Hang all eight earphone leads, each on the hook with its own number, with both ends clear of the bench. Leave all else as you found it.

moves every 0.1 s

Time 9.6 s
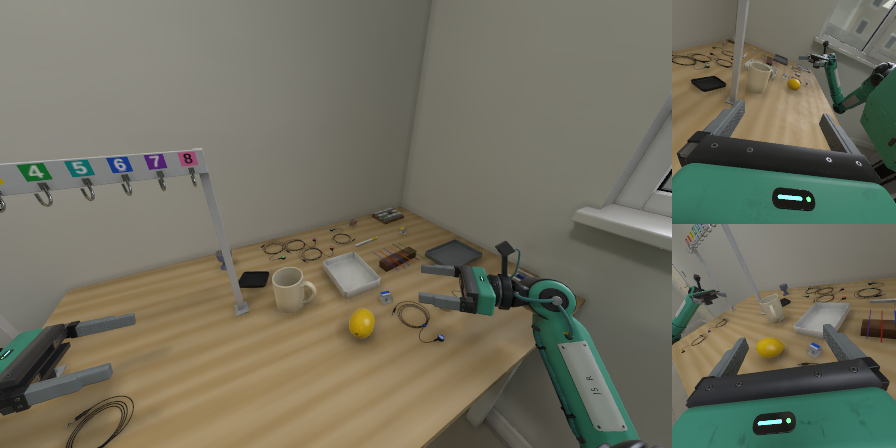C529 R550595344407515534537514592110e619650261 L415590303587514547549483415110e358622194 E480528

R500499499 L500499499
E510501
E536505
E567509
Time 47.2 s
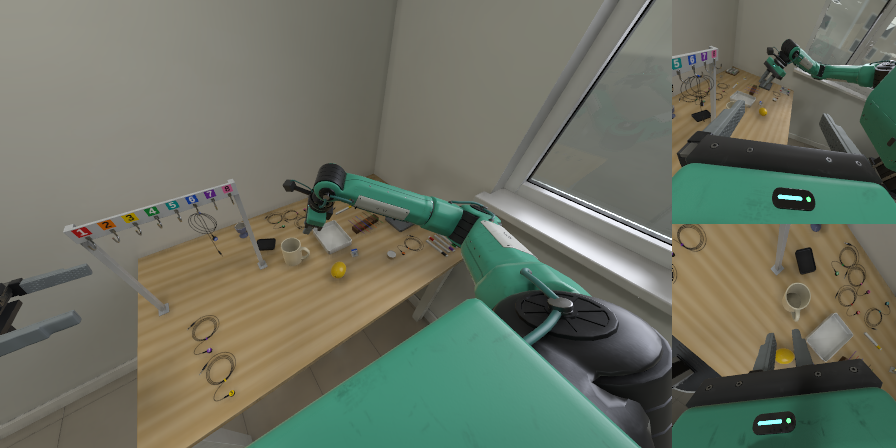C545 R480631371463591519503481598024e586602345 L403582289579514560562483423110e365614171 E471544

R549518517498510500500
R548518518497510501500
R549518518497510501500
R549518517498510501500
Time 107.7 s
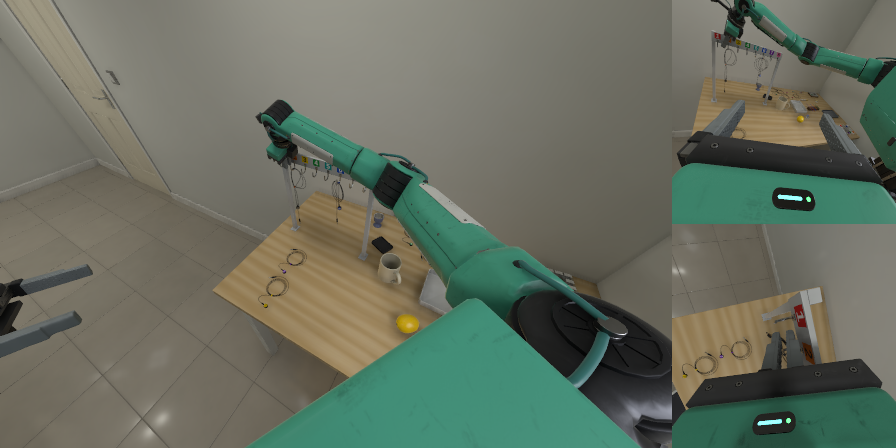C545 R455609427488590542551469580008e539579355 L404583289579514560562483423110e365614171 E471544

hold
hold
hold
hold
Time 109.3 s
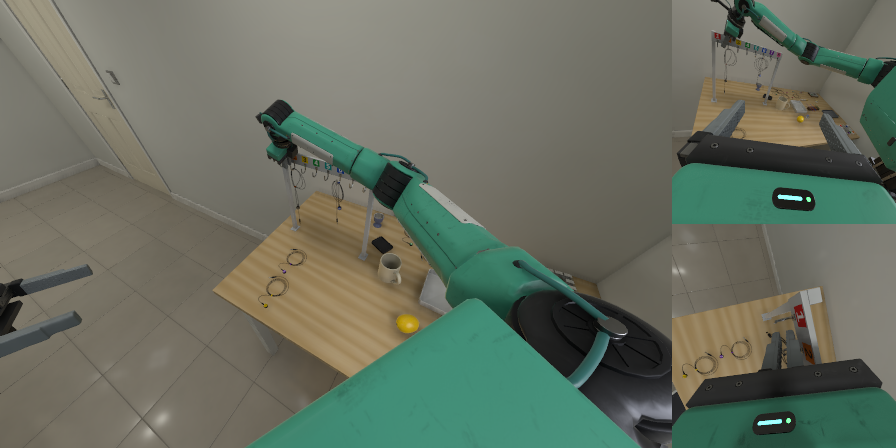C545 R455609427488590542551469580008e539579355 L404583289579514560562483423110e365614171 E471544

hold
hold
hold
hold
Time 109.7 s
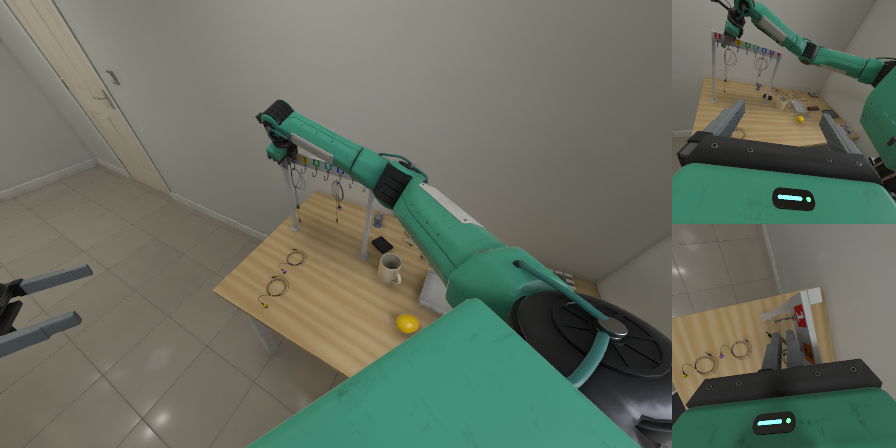C545 R455609427488590542551469580008e539579355 L404583289579514560562483423110e365614171 E471544

hold
hold
hold
R499497495e494503499
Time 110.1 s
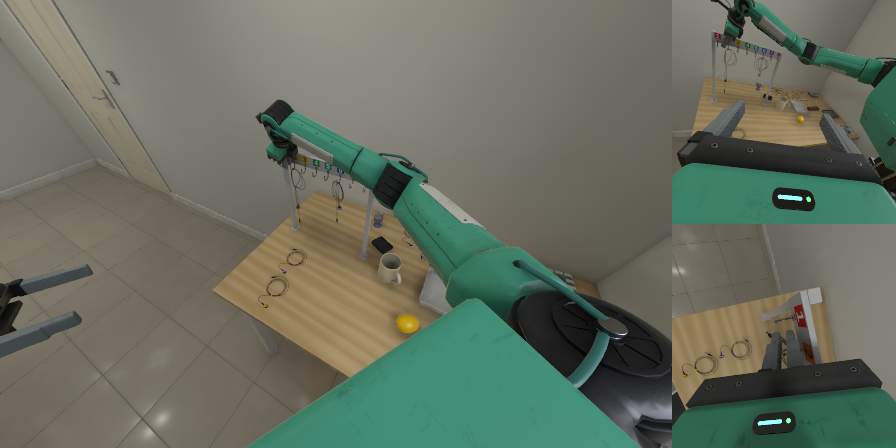C545 R455609427488590542551469580008e539579355 L404583289579514560562483423110e365614171 E471544

R495496488500500500516
R488494478
R484492470
R490493467500502501500
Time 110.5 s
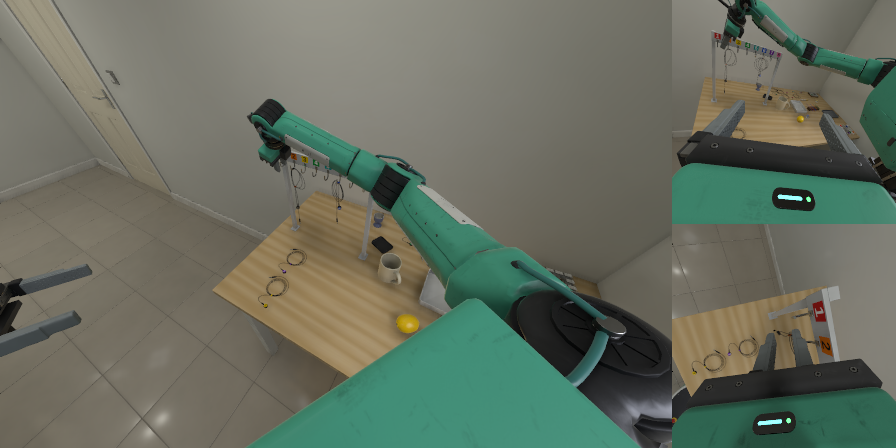C545 R451607420488590542551469580024e537580355 L404583289579514560562483423110e365614171 E471544

R501497468499505502500
R519503472498509504500
R535507474497512506500
R545510476497514507500
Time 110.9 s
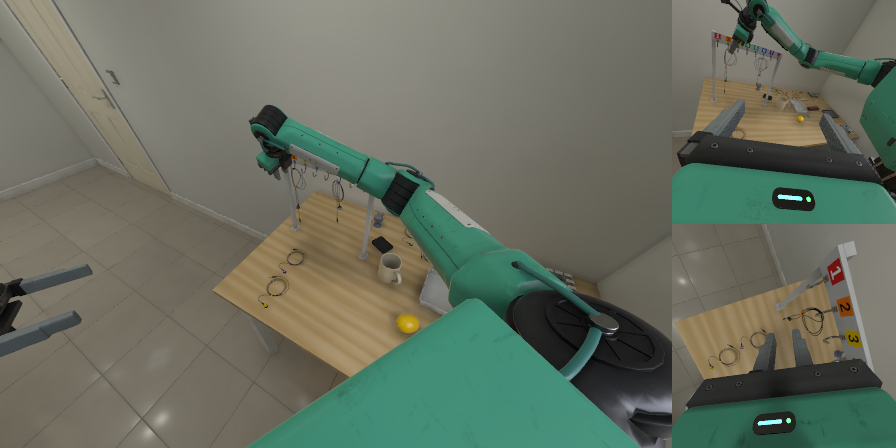C545 R457607406489590542562473574024e547586355 L404583289579514560562483423110e365614171 E471544

R548511477497515507500
R549512477497516506500e543522492
R549512477497516506500
R550512477497516507500
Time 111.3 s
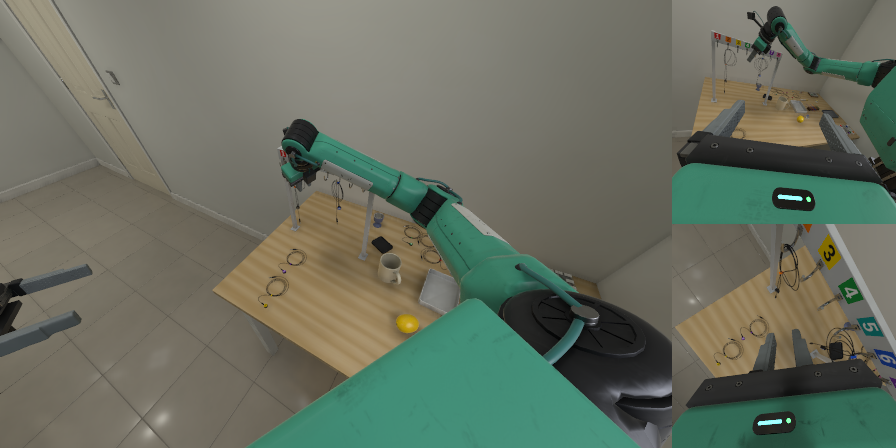C545 R477611397489590542579483558024e566595352 L403583289579514560562483423110e365614171 E471544

R550511477497516507500
R550511477497516506500
R550512477497516506500
R549512477497516507500
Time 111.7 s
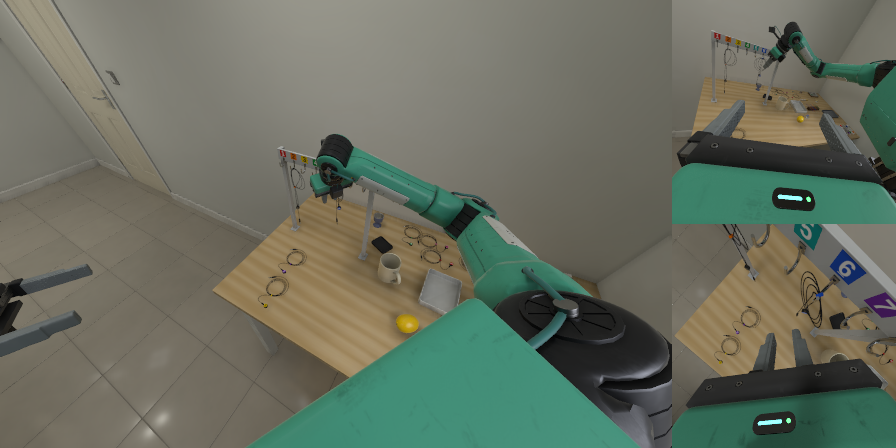C545 R498616387490591541592493538024e587600346 L403583289579514560562483423110e365615171 E471544

R549512477497516507500
R549512480497515506500
R549513484497514505500
R547515490497512503500
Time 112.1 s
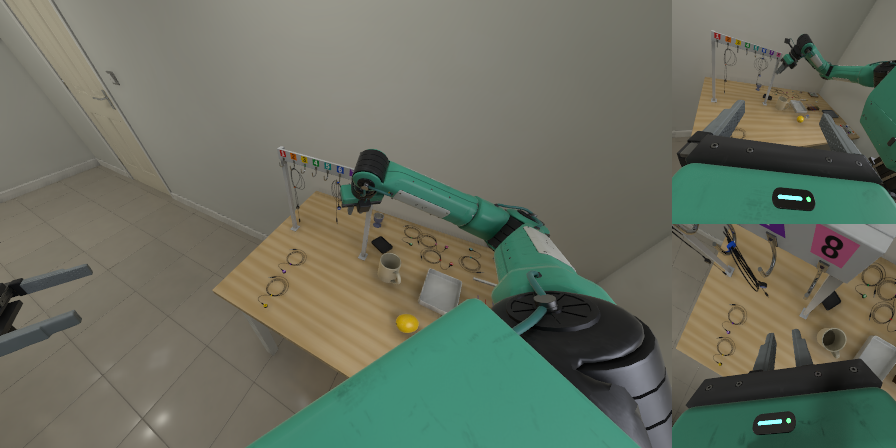C545 R518621379491591539599503517024e609598335 L403583289579514560562483423110e364615171 E471544

R545518497497510502500
R542520505498507501500
R540521511498505500500
R539523518498504499500
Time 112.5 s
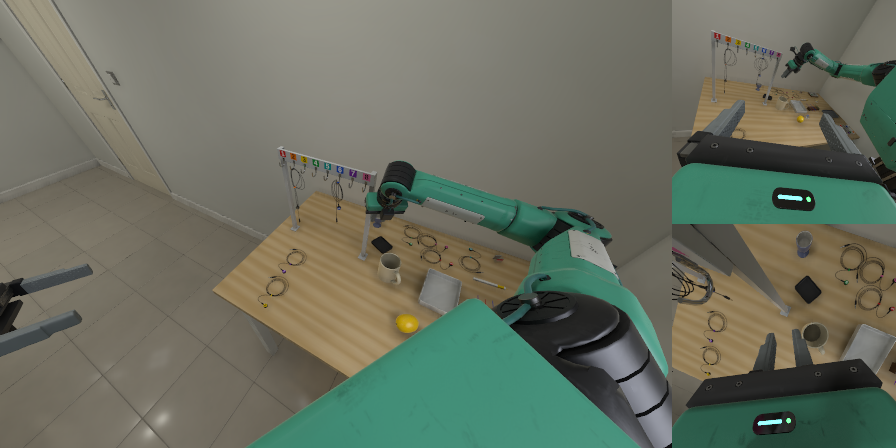C545 R534629380494592538600505506024e624590325 L403583289579514560562483423110e364615172 E471544

R538525524498502498500
R537526527498500497500
R536526528499500497500
R537526528499500497500
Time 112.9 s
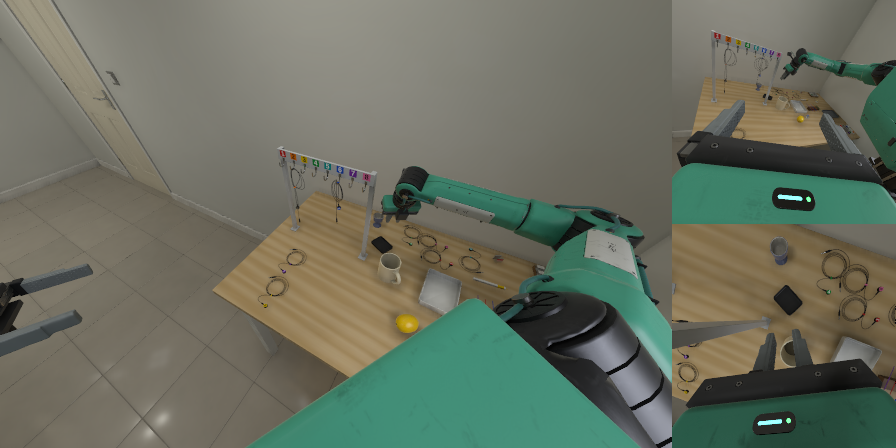C545 R552642393498594535600501503024e629586321 L403583289579514560562483423110e364615171 E471544

R537525528499500497500
R537526529498500497500
R536526528498500497500
R535525528499500497500
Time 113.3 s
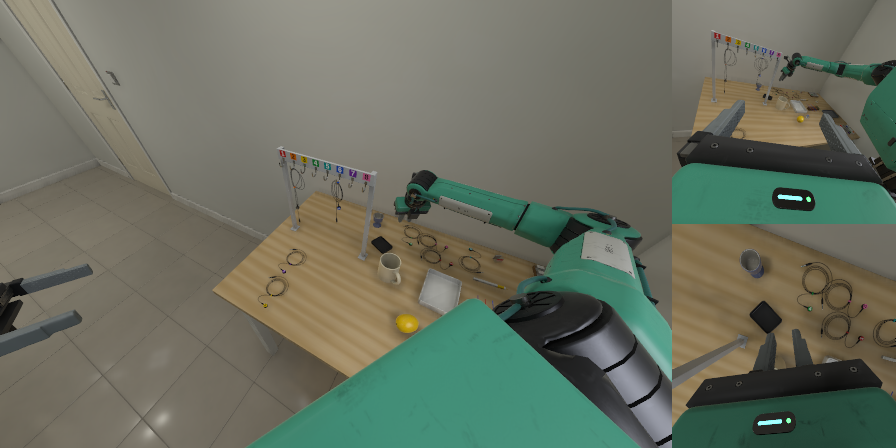C545 R568653406502595532600497503024e629588321 L403583289578514560562483423110e364615171 E471544

R536525527499500497500
R538523524500501497500
R540520519502502498500
R543517514503502499500
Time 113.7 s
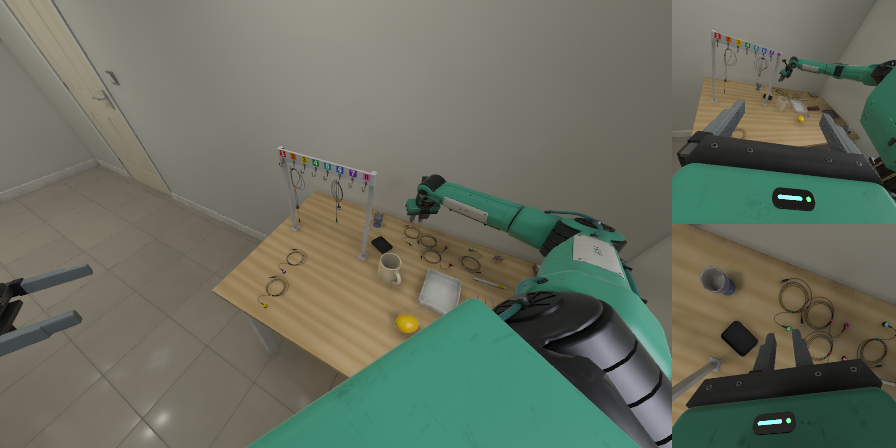C545 R585664417506595531600493502024e627592321 L403583289578514560562483423110e364615171 E471544

R546513509504502500500
R547512504505503501500
R544511500506504502500
R538515499506505502500
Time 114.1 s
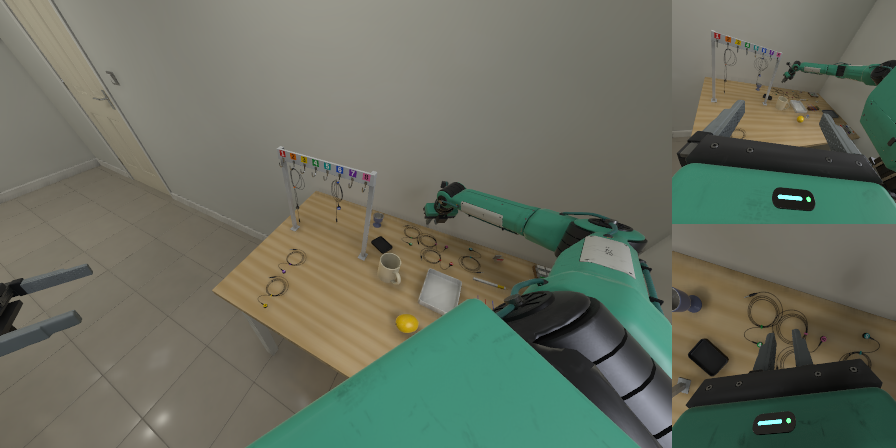C545 R605670420506593537600495497024e631588317 L403583289578514560562483423110e364615171 E471544

R529519498505505502500
R518526498503505502500
R509530499502505501500
R503532499501505501500
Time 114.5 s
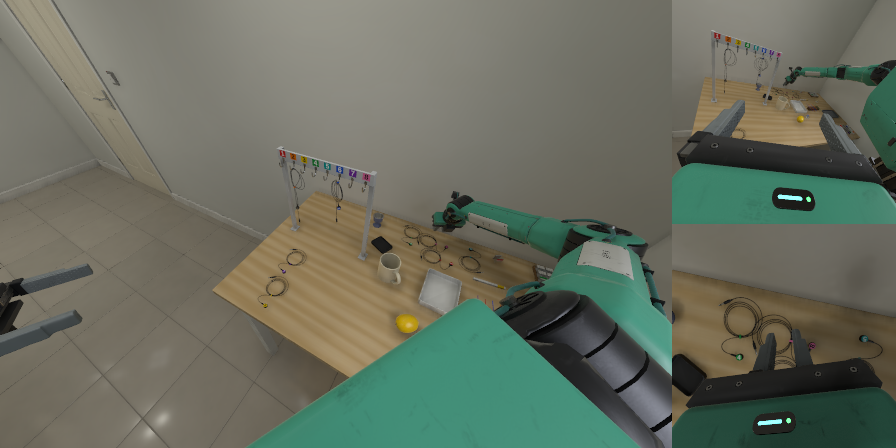C545 R614682420506591541599498489024e631592316 L403583289578514560562483423110e364615172 E471544

R501530499501505501500
R500522499501504501500
R500513499
R500505499500501500500
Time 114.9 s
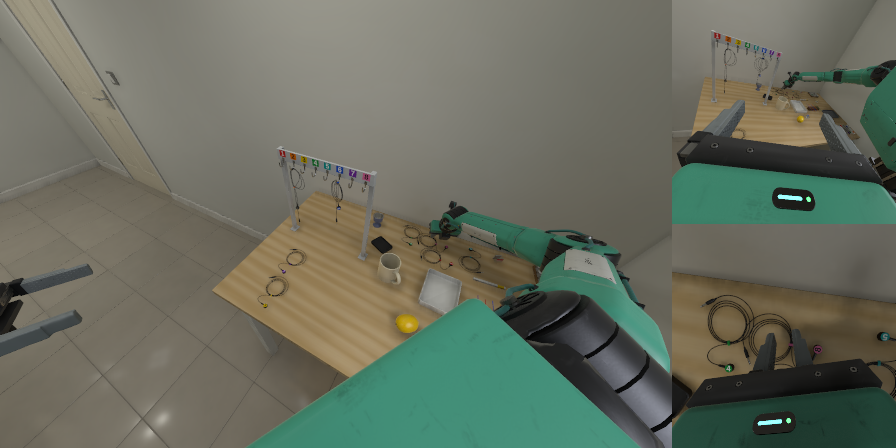C545 R614692420507591542599500483024e627600316 L403583289578514560562483423110e364615171 E471544

hold
hold
hold
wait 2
R498498499
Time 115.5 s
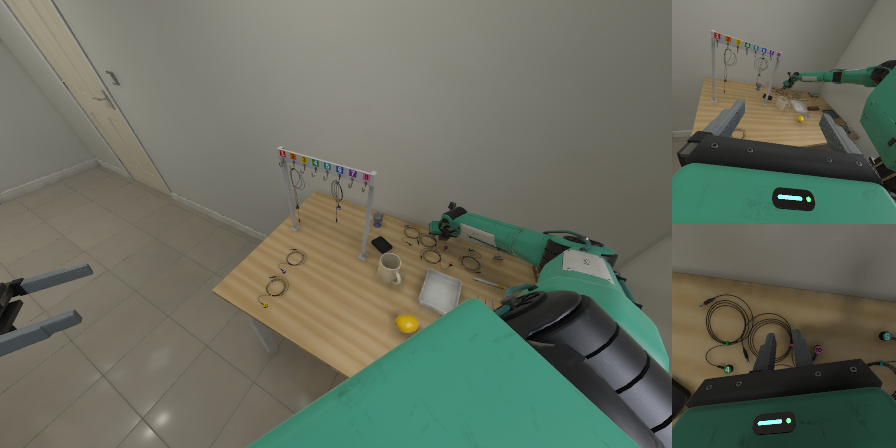C545 R614693420507591541599500483024e627600317 L403583289579514560562483423110e364615171 E471544

hold
hold
hold
R502502498
R505507498
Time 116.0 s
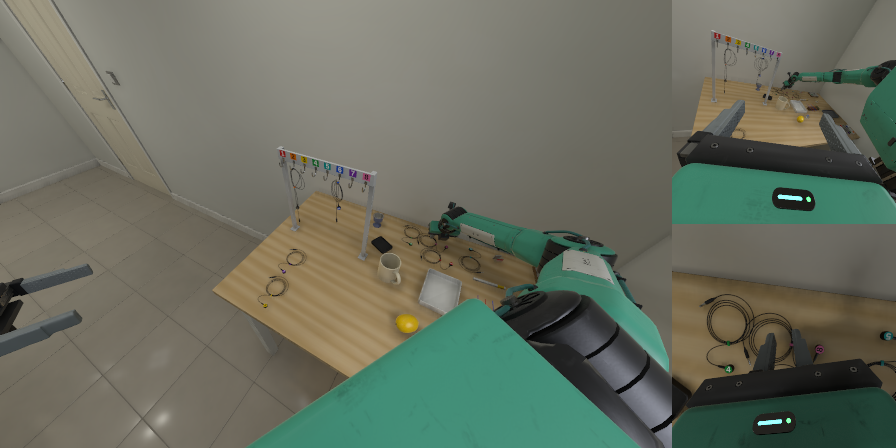C545 R614693420507591541599500483024e627600317 L403583289579514560562483423110e364615171 E471544

R506510498
R506509499
R504507499501501500500
R501504499
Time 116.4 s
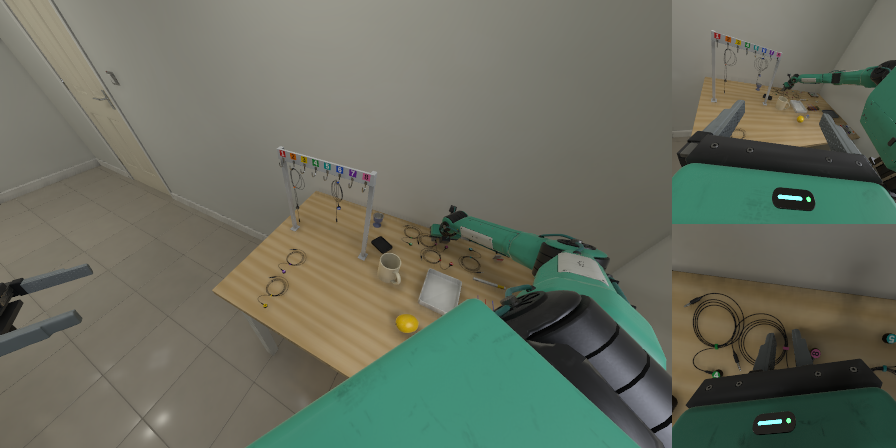C545 R617698420507591542598500482024e625603317 L403583289579514560562483423110e364615171 E471544

R500503498
R500502499
R500503499
R500504499
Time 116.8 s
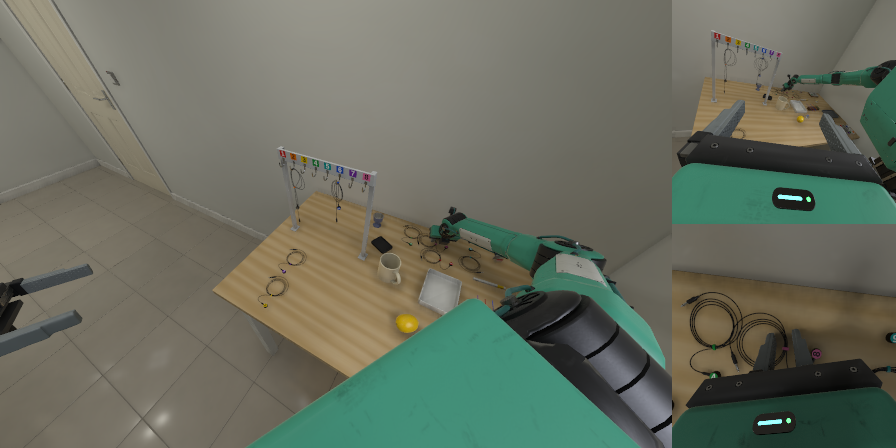C545 R617699420508590542598500482024e625604317 L403583289579514560562483423110e364615172 E471544

R500504499500500500476
hold
hold
R501503500
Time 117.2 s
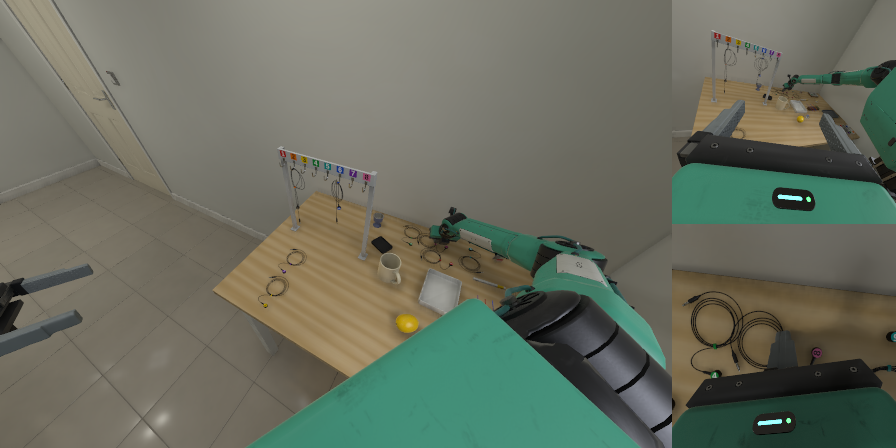C545 R617698420507590542598500482000e625604317 L403583289579514560562483423110e364615172 E471544

R500500500
hold
hold
hold
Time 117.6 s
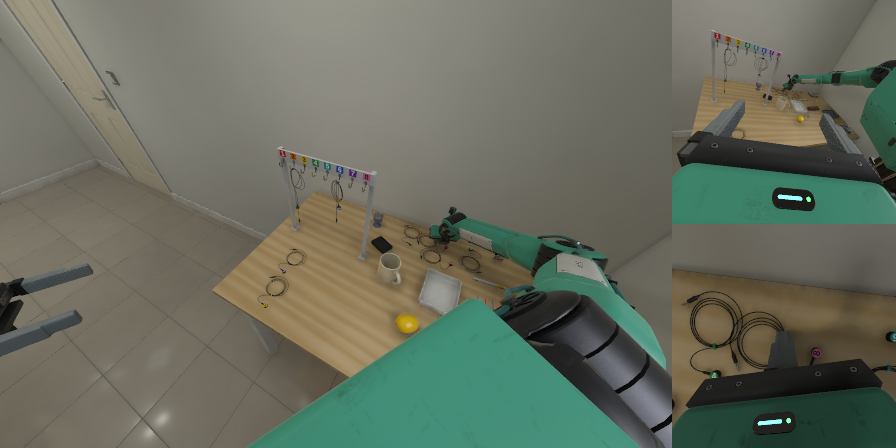C545 R616698420508590542598500482000e625604317 L403583289579514560562483423110e364615172 E471544

R500500500
hold
hold
hold
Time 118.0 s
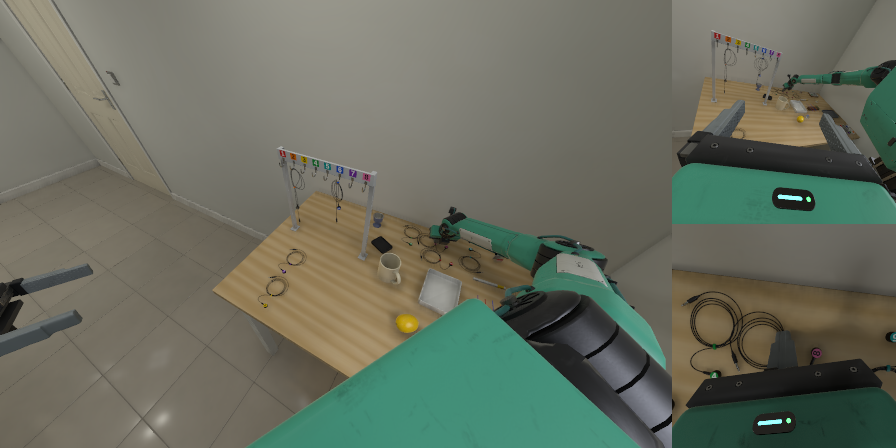C545 R617699420508590542598500482000e625604317 L403583289579514560562483423110e364615172 E471544

hold
hold
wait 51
R500494499
R500487499
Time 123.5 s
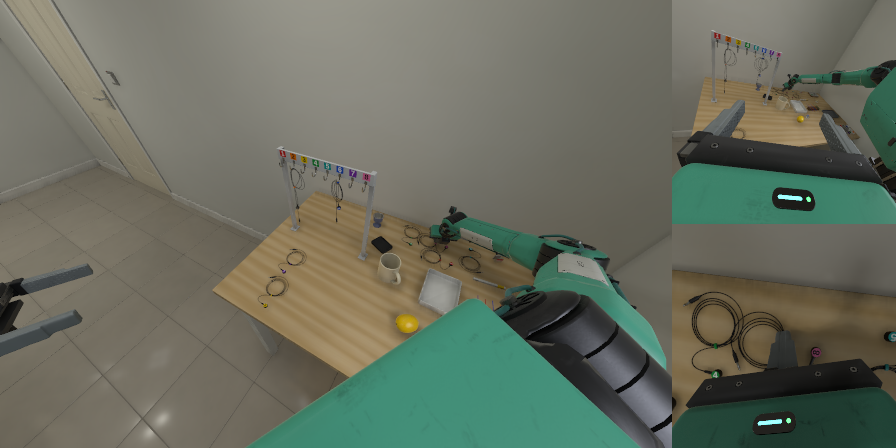C545 R616697420508590542598500482000e625603316 L403583289579514560562483423110e364615171 E471544

R500477499
R499467497498500500500
R496459494495499500500
R493457491491499500500
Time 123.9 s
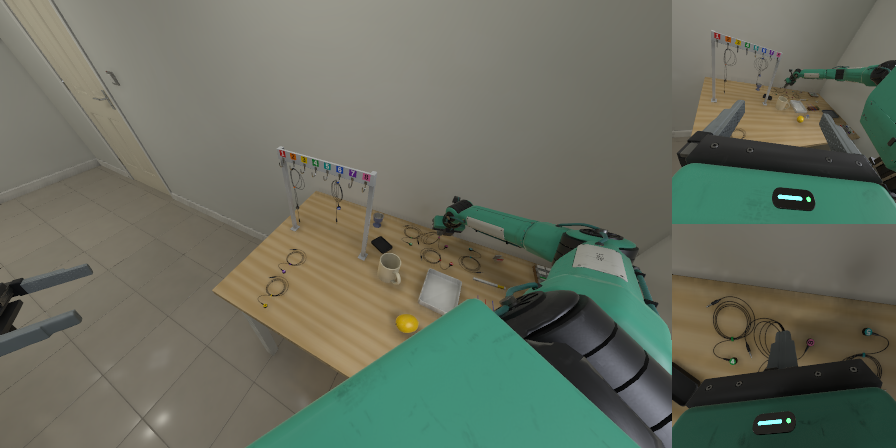C545 R615685419508592539598499483000e630594316 L403583289579514560562483423110e364615171 E471544

R489455489486498501500
R486453487483498501500
R485452486483498500500
R484451486482497500500
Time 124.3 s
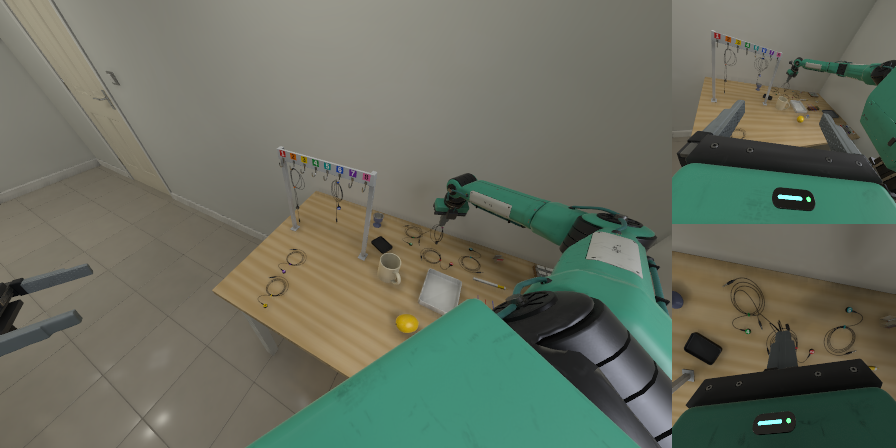C545 R609663413507599515599495487000e631586318 L403583289579514560562483423110e364615171 E471544

R483452485483496501500
R480453485484496502500
R477456485487495502500
R473460484491493502500
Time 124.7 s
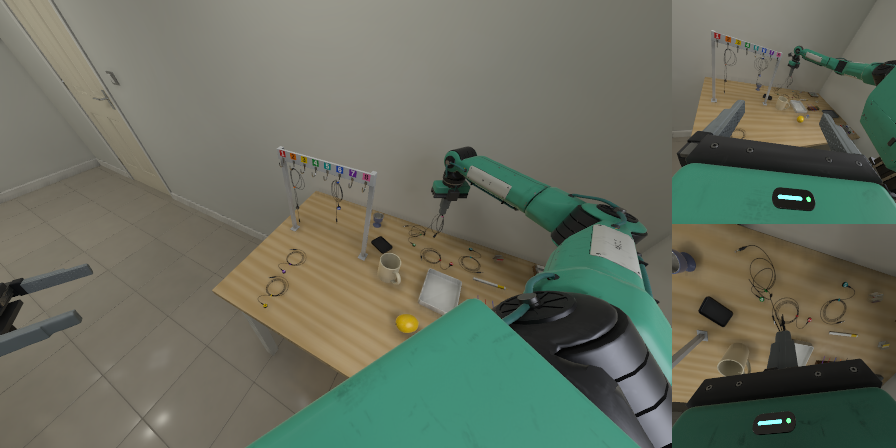C545 R600644407504600495600496495000e629584322 L403583289579514560562483423110e364615171 E471544

R469465483495491502500
R465468483498489502500
R460473483502488503500
R457476484505487503500
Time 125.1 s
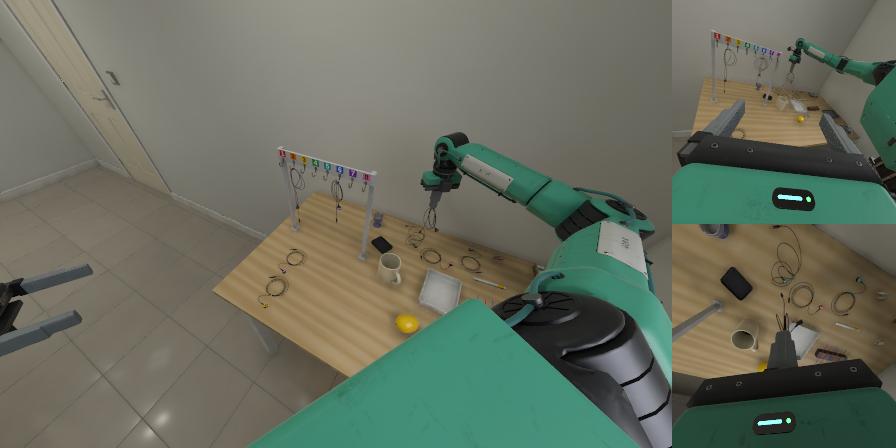C545 R584631400502600495599499512000e629581322 L403583289579514560562483423110e364615171 E471544

R455477483507486503500
R453478483508485503500
R453479483509485502500
R452479483509485502500
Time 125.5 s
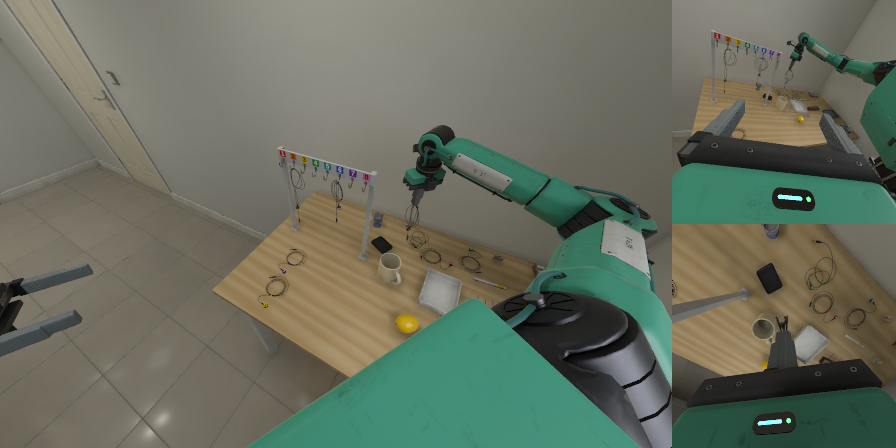C545 R564622393499600508594498534000e630580323 L403583289579514560562483423110e364615171 E471544

R454479483509485501500
R454478483509485500500
R453478483509485500500
R453478483509485500500
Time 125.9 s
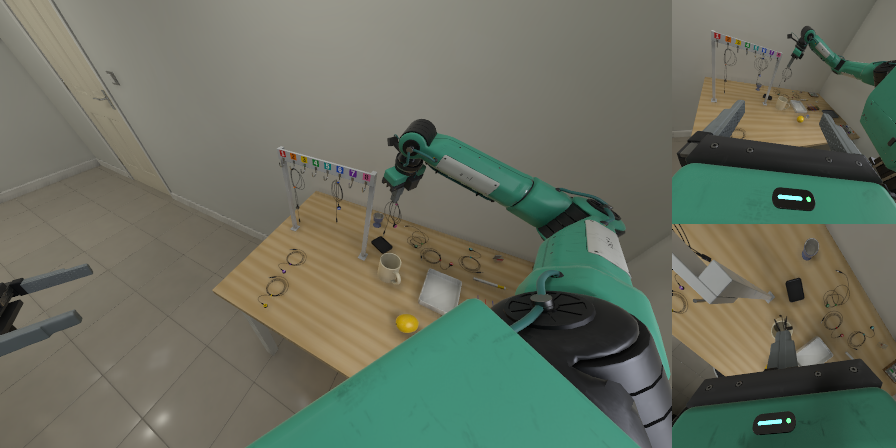C545 R547614387496598519585493551000e624584327 L403583289579514560562483423110e364615171 E471544

R453478483510485499500
R454478483510486498500
R455478483510486498500
R456479484510486498500e469499523
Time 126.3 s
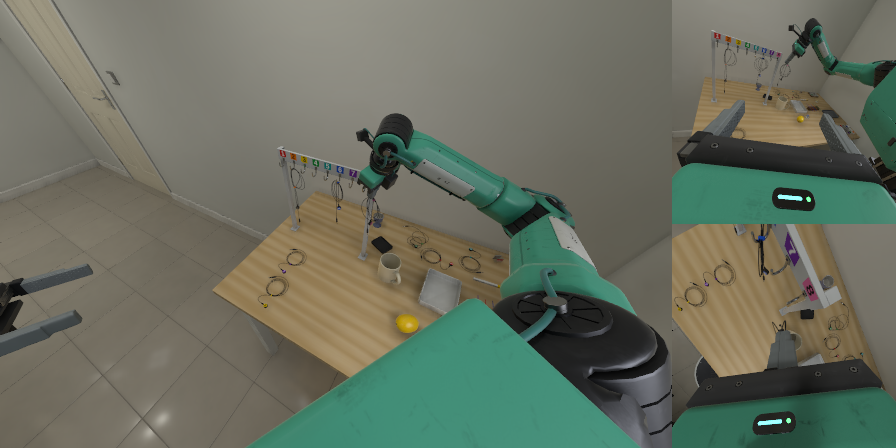C545 R524604378492594534570481569000e612589336 L403583289579514560562483423110e364615171 E471544

R463481488509487497500e473489521
R472484494507489497500e479485517
R483488503505490498500e488489510
R494492510504492498500
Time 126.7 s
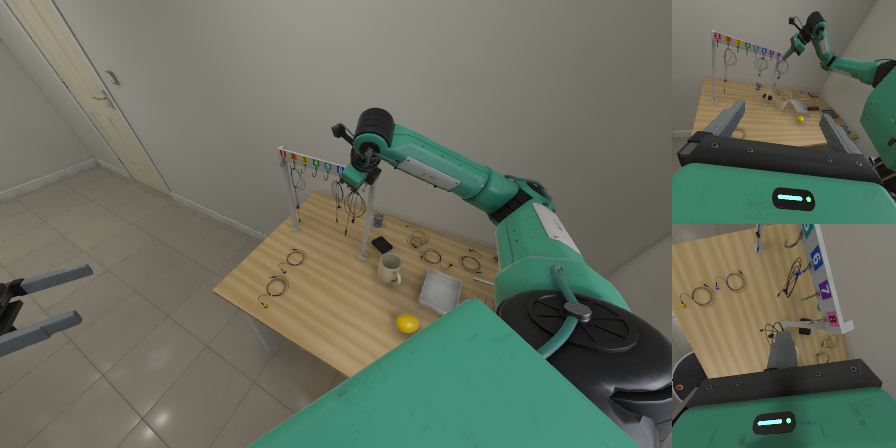C545 R513598378489590542557471577000e604584343 L403583289579514560562483423110e365615171 E471544

R503496514502494499500
R508499516501495499500
R508499512
R506499507500498500500
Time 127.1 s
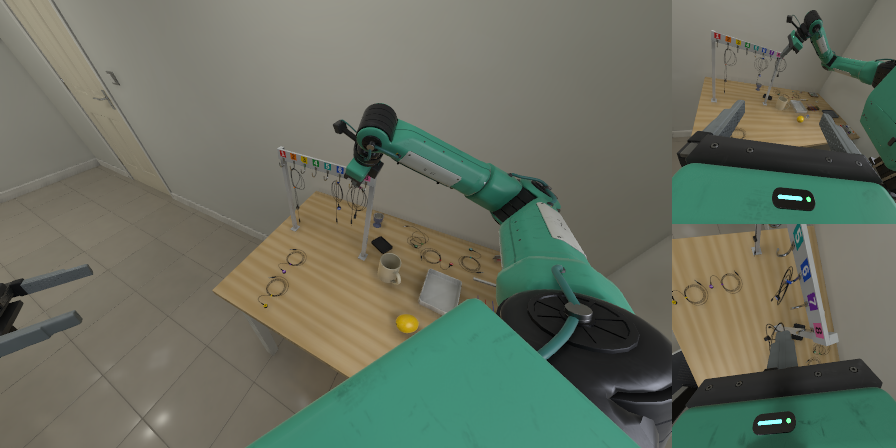C545 R515597383488590543552469580000e605583342 L403583289579514560562483423110e364615171 E471544

R503499503500499500500
hold
hold
hold
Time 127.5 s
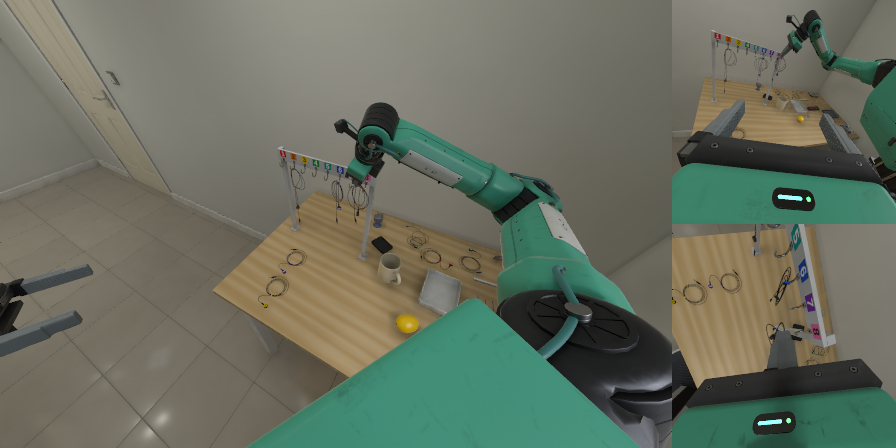C545 R516597384488590542551469580000e606583342 L403583289579514560562483423110e365615171 E471544

hold
R501500498
hold
R501499499
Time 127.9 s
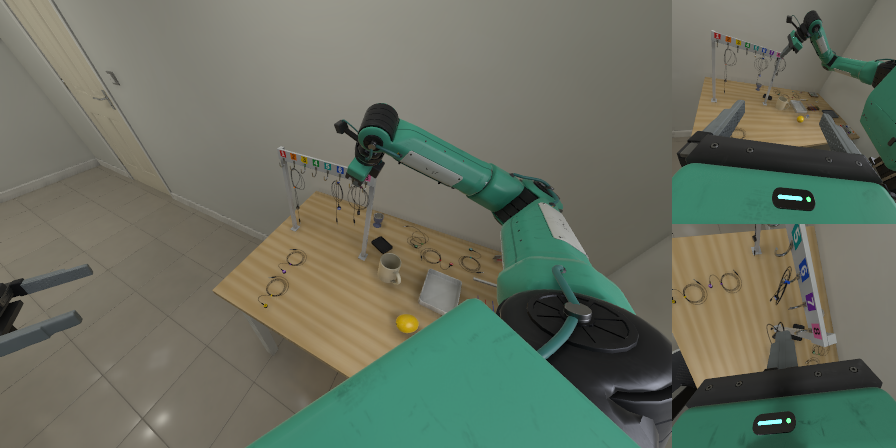C545 R516598384488590543551469580000e606583342 L403583289579514560562483423110e365615171 E471544

hold
hold
hold
hold
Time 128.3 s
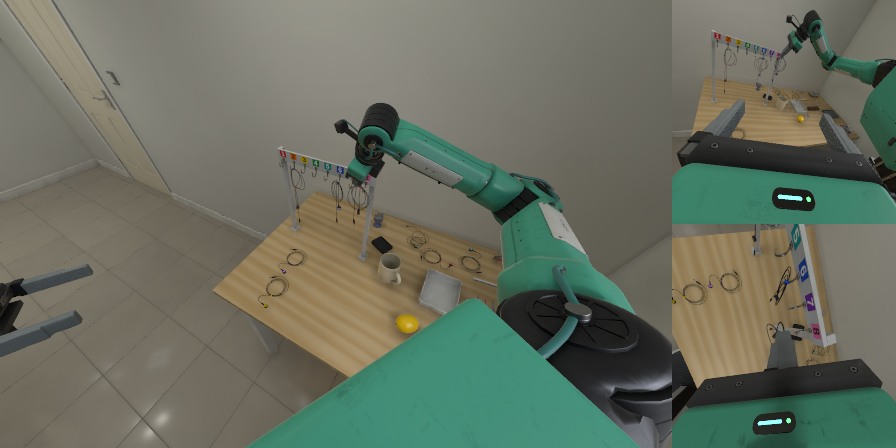C545 R516597384488590543551469580000e606583342 L403583289579514560562483423110e365615171 E471544

hold
hold
hold
hold
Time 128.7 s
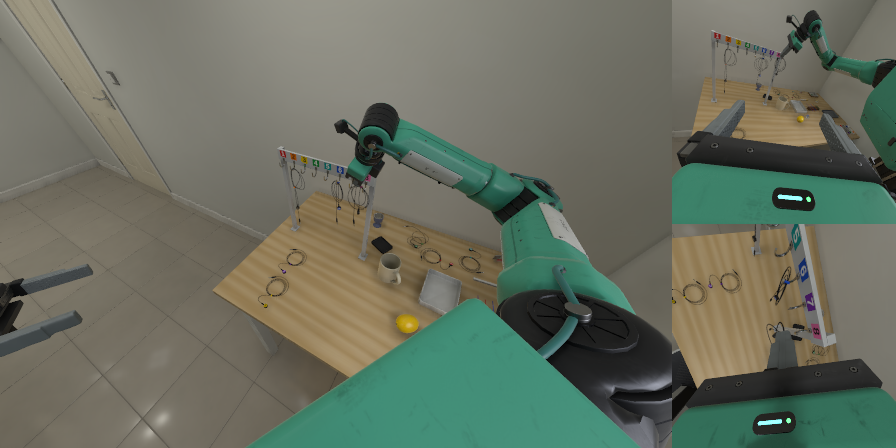C545 R516597384488590543551469580000e606583342 L403583289579514560562483423110e365615171 E471544

hold
hold
hold
hold
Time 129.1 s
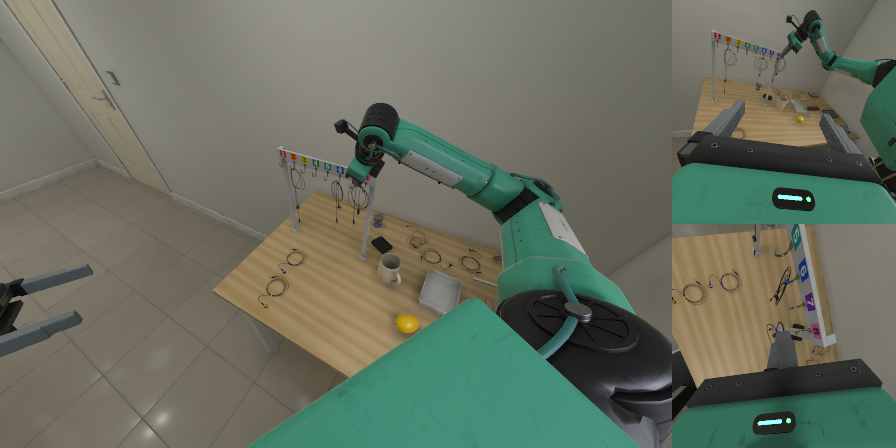C545 R516597384488590543551469580000e606583342 L403583289579514560562483423110e365615171 E471544

hold
hold
hold
hold
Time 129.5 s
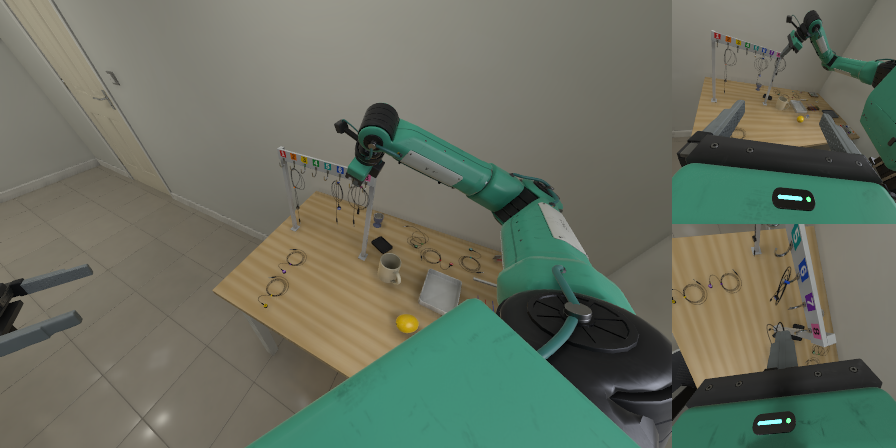C545 R516597384488590543551469580000e606583342 L403583289579514560562483423110e365615171 E471544

hold
hold
hold
hold
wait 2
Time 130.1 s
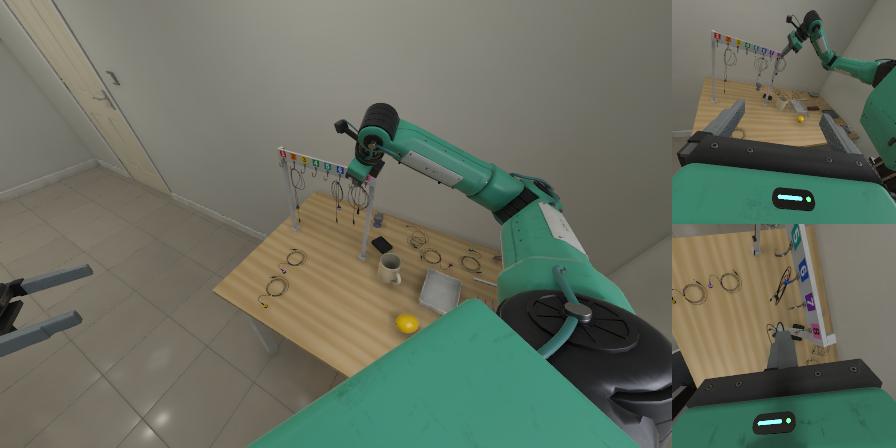C545 R516597384488590543551469580000e606583342 L403583289579514560562483423110e365615171 E471544

hold
hold
hold
hold
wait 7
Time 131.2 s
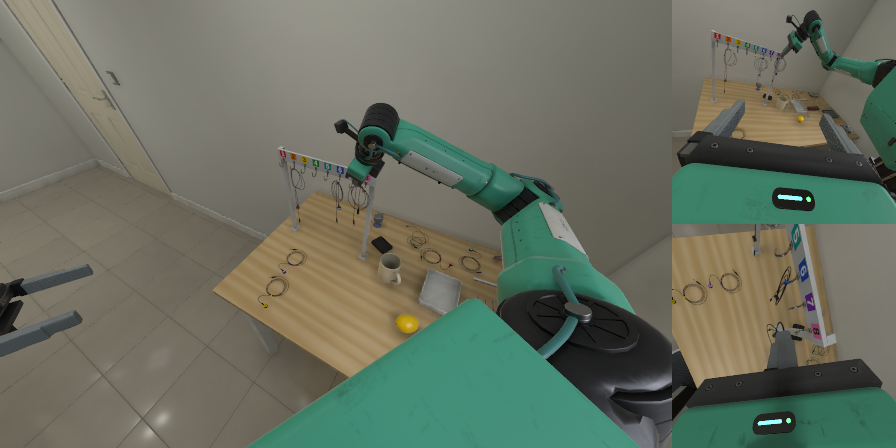C545 R516597384488590543551469580000e606583342 L403583289579514560562483423110e365615171 E471544

hold
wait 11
R501496502
R502493506
R504492511
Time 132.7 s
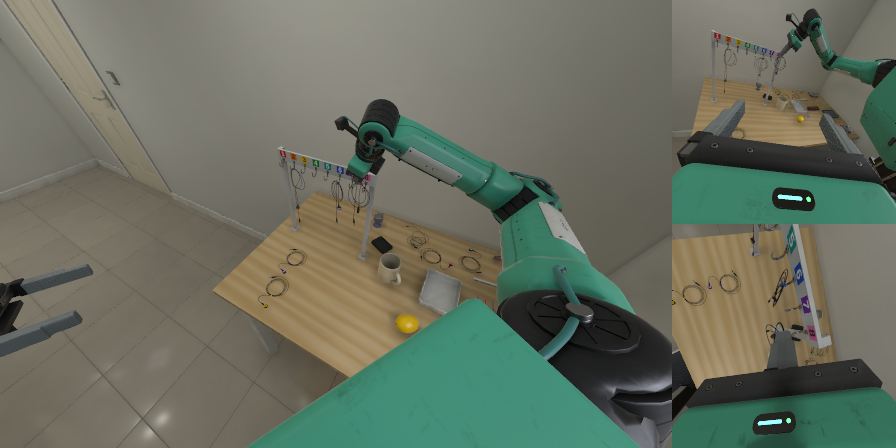C545 R516596386488590542551469580000e606582342 L403583289579514560562483423110e365615171 E471544

R506493515
R508496516
R507501514
R504507510
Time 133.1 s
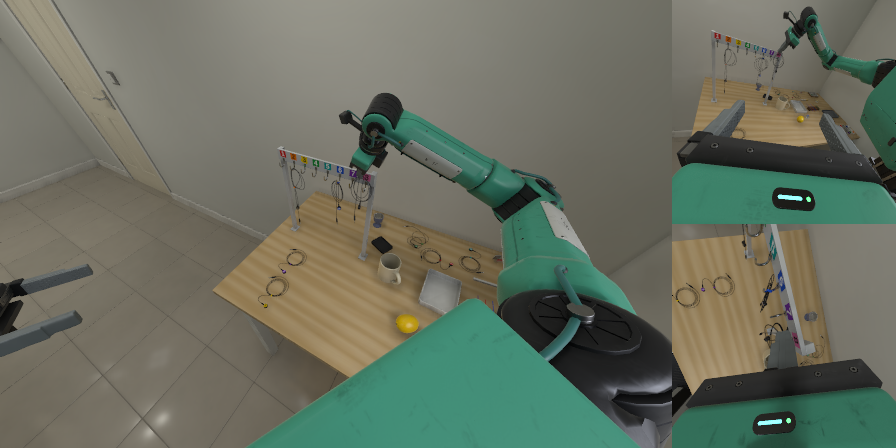C545 R519596393488590542551469580000e606582342 L403583289579514560562483423110e364615171 E471544

R500513506
R498517503
R497518501
R498516500
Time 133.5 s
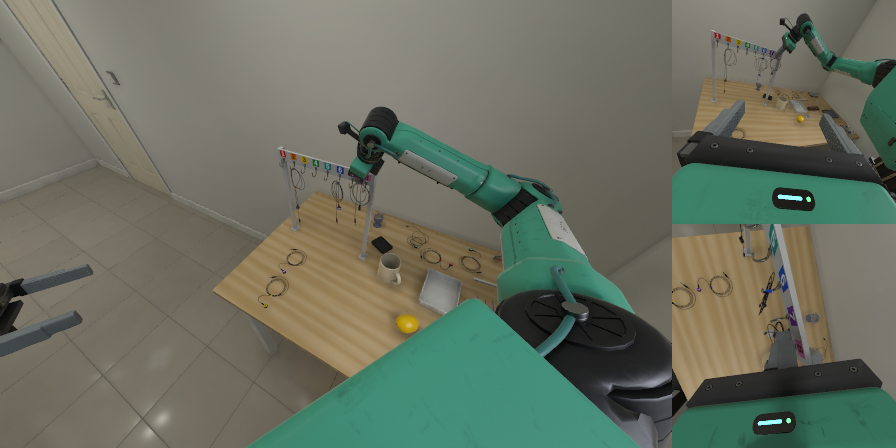C545 R518603395488590542551469580000e606584341 L403583289579514560562483423110e365615171 E471544

R499514499
R500510498
R501506498500500500510
R501502499500500500509
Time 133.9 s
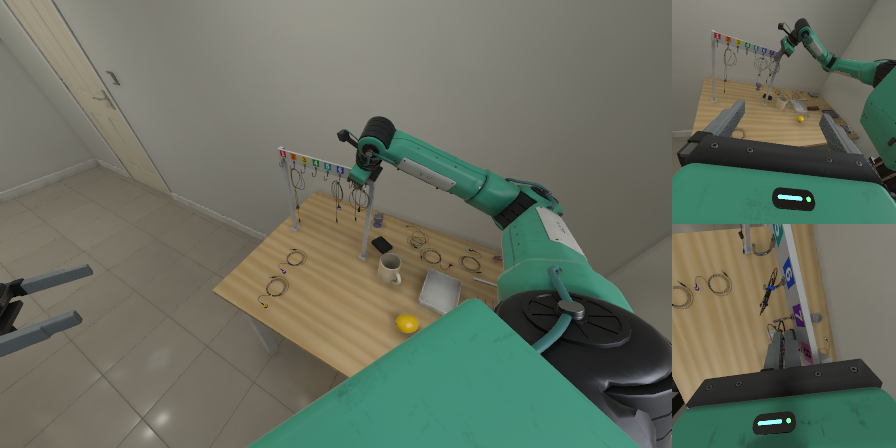C545 R518607395488590542551469580010e607586341 L403583289579514560562483423110e365615171 E471544

hold
R500499499
hold
hold
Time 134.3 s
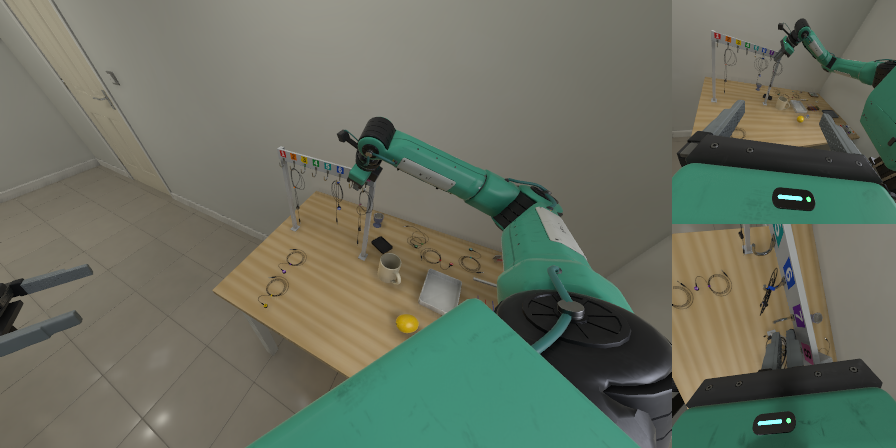C545 R517607395488590542551469580008e607586341 L403583289579514560562483423110e365615171 E471544

hold
hold
hold
hold
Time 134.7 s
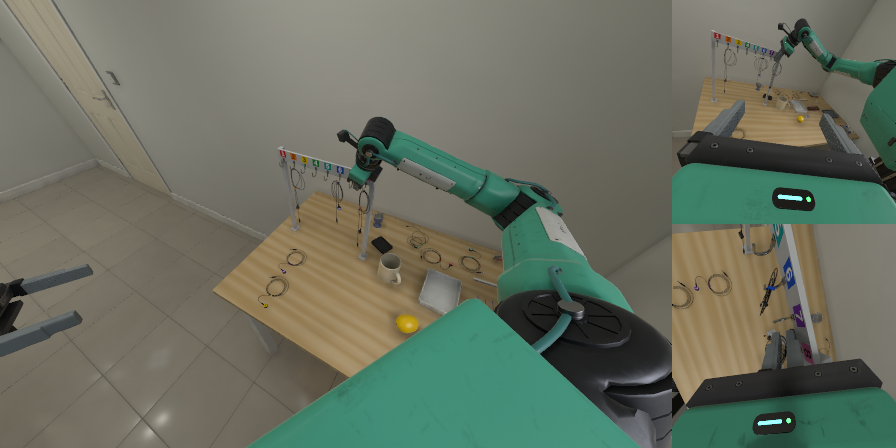C545 R517607395488590542551469580008e607586341 L403583289579514560562483423110e365615171 E471544

hold
hold
hold
hold
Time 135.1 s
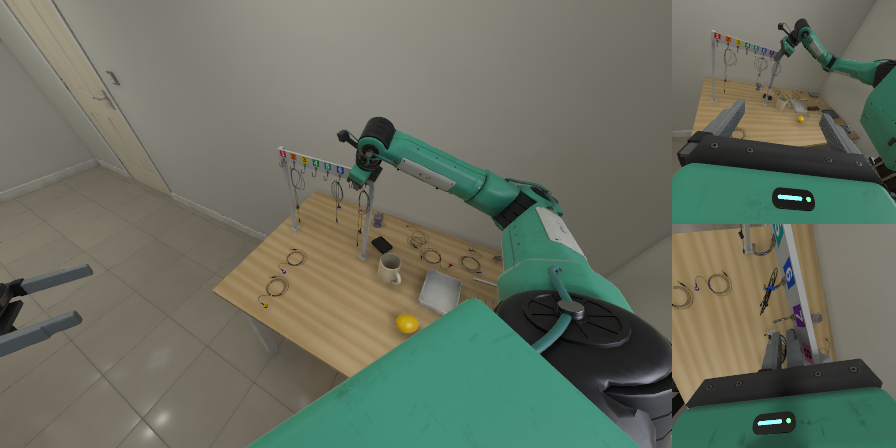C545 R517607395488590542551469580008e607586341 L403583289579514560562483423110e365615171 E471544

hold
hold
hold
hold
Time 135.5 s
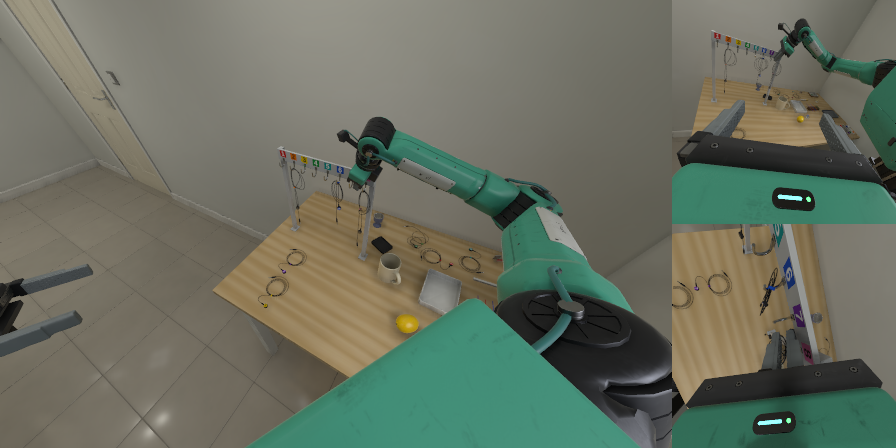C545 R517607395488590542551469580008e607586341 L403583289579514560562483423110e365615171 E471544

hold
hold
hold
hold
